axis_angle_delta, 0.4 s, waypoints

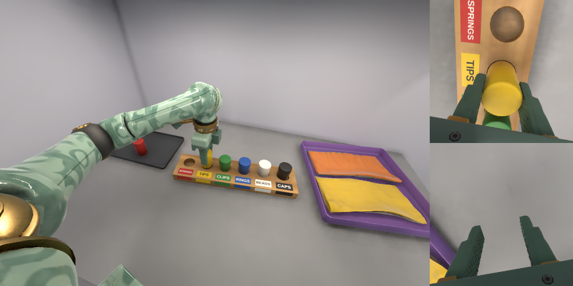R 433 -271 908, 1 -1 -100, -99 -14 -1, 45. L 507 277 872, 0 0 -100, 97 24 0, 38. Base. Head 32 41. Camera 178 44 1287, 64 39 -66, 52 -85 0

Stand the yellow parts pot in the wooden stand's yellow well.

right position: 0.0 0.0 0.0
left position: 0.0 0.0 -1.0; rotation: -0.21 -0.90 0.38 0.1; gripper: 3.5
base: 0.0 0.0 0.0
head: -0.1 0.0
